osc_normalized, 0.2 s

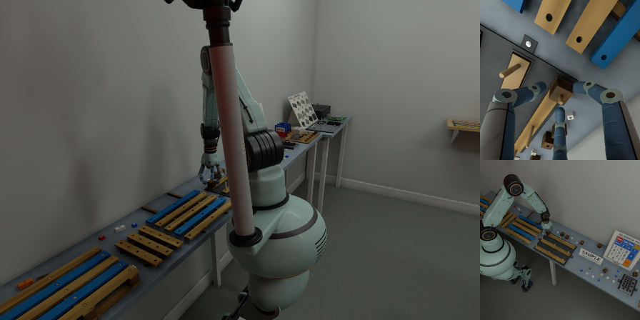R 357 -230 850, 3 -1 -100, 100 1 3, 50, tips 0 -33 147, 28 16 147, -29 16 147. Base. Camera -400 737 1433, 49 -79 -37, -86 -52 -2

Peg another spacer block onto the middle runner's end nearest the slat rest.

[0.013, -0.020, 0.080, 0.005, 0.003, -0.123, 0.29, 0.000, 0.000, 0.000, 0.000, 0.000, 0.000, 0.000, 0.000, 0.000, 0.000, 0.000, 0.000]
